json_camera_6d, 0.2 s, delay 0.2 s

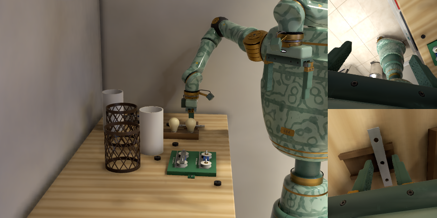R 121 66 2184, 0 96 28, -10 28 -95, 36. L 325 -51 1305, 0 96 28, -64 -21 74, 110. Base. Camera 1593, 0 -96 -28
{"right": {"position": [0.121, 0.066, 2.184], "rotation": [0.995, 0.031, -0.094, -0.099, 0.280, -0.955], "gripper": 0.036}, "left": {"position": [0.325, -0.051, 1.305], "rotation": [-0.772, 0.177, -0.610, -0.635, -0.215, 0.742], "gripper": 0.110}, "base": [0.000, 0.000, 0.000]}

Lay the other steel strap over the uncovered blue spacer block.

{"right": {"position": [0.121, 0.061, 2.182], "rotation": [0.995, 0.030, -0.091, -0.096, 0.280, -0.955], "gripper": 0.009}, "left": {"position": [0.325, -0.051, 1.305], "rotation": [-0.772, 0.177, -0.610, -0.635, -0.215, 0.742], "gripper": 0.110}, "base": [0.000, 0.000, 0.000]}
